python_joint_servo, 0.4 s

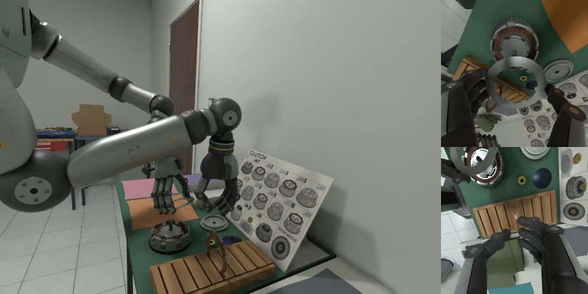R joints 16 -2 -5 98 14 -113 -1, 545 -187 200, 2 11 -99, 99 -13 1, 13, tips 0 -16 145, 23 15 146, 0 15 147, -23 15 147. L joints 62 22 -90 94 -61 -32 10, 496 -18 144, 20 -25 -95, 77 64 0, 103, tips 0 63 145, 23 -53 146, 0 -57 146, -23 -53 147. Torso joints 925. Base. Camera 296 -658 458, 46 86 -19, 89 -46 7
right.servo_j([0.284, -0.034, -0.081, 1.707, 0.252, -1.968, -0.014])
right.gripper.move(0.013)
right.move_thumb(0.000, -0.016, 0.145)
right.move_index(0.023, 0.015, 0.146)
right.move_middle(0.000, 0.015, 0.147)
right.move_ring(-0.023, 0.015, 0.147)
left.servo_j([1.082, 0.378, -1.566, 1.645, -1.056, -0.552, 0.173])
left.gripper.move(0.103)
left.move_thumb(0.000, 0.063, 0.145)
left.move_index(0.023, -0.053, 0.146)
left.move_middle(0.000, -0.057, 0.146)
left.move_ring(-0.023, -0.053, 0.147)
torso.move(0.925)
base.move(0.000, 0.000, 0.000)

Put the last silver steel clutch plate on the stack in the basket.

right.servo_j([0.284, 0.010, -0.128, 1.657, 0.201, -1.936, -0.046])
right.move_index(0.023, 0.014, 0.147)
right.move_ring(-0.023, 0.015, 0.146)
left.servo_j([1.157, 0.201, -1.636, 1.430, -1.275, -0.404, 0.282])
left.gripper.move(0.088)
left.move_thumb(0.000, 0.055, 0.146)
left.move_index(0.023, -0.049, 0.146)
left.move_middle(0.000, -0.052, 0.147)
left.move_ring(-0.023, -0.050, 0.147)
torso.move(0.924)
